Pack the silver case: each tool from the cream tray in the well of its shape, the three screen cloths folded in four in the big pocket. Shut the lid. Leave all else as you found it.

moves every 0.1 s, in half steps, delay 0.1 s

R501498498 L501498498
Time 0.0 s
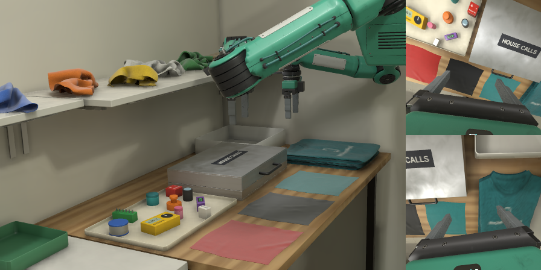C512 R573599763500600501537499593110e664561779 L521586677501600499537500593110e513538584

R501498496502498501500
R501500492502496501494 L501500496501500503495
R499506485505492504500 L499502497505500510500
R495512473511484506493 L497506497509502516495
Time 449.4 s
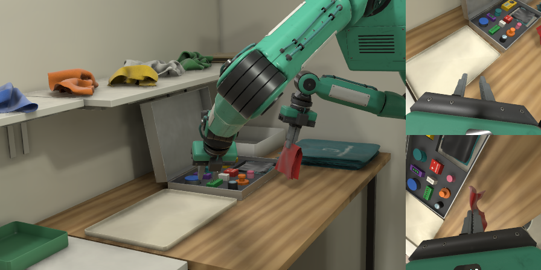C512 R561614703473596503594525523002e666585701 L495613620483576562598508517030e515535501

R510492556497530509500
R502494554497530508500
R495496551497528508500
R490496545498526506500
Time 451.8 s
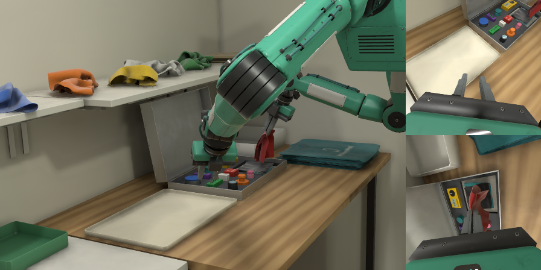C512 R546612747460589522579545458002e650589699 L495613620483576562598508517030e515535501

R464502523504500508500
R465502521506500508500
R465504520506500508500
R465502520505500510500
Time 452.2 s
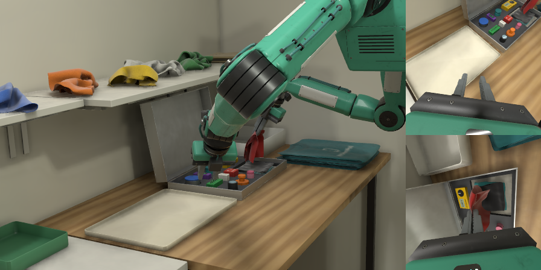C512 R536613753455586525576551460002e643589702 L495613620483576562598508517030e515535501

R465504520503500510500
R467504520504502508500
R471504517504502508500
R474504514504500508500
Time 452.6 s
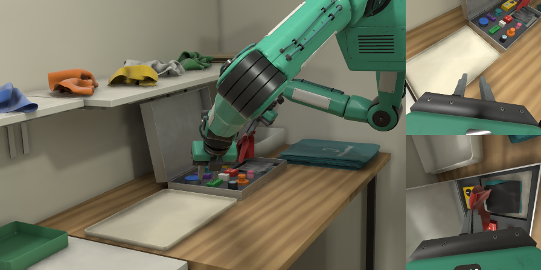C512 R529614756451583527573556460002e639589702 L495613620483576562598508517030e515535500

R476504513504500508500
R481504512504500506500
R488502509502500505500
R494500504
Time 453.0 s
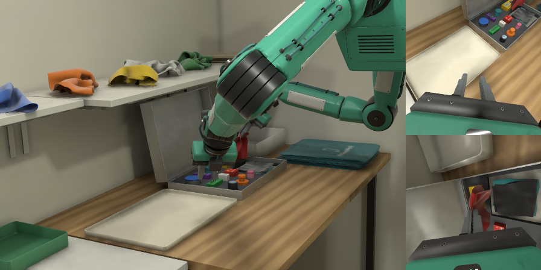C512 R523615760447579529570561462002e635588702 L495613620483576562598508517030e515535500

hold
hold
hold
hold
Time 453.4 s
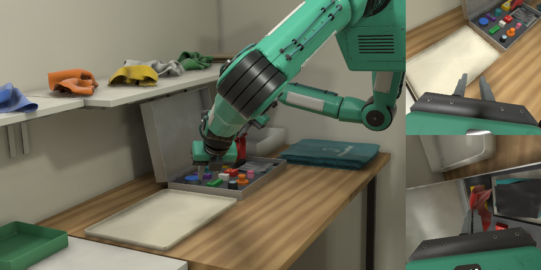C512 R523615760446579529569561462002e635588702 L495613620483576562598508517030e515535500

hold
hold
R504500501
R504504499
R507510498
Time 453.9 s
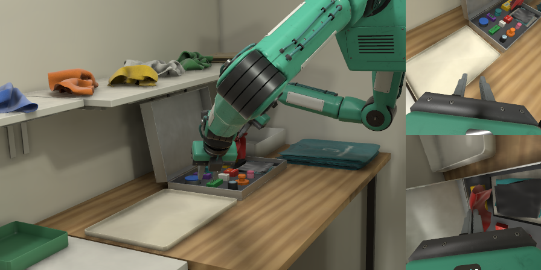C512 R523615760446579529569561462002e635588702 L495613620483576562598508517030e515535500

R510514495e510500501
R515518493
R518520491501500498500
R521518488499500497500
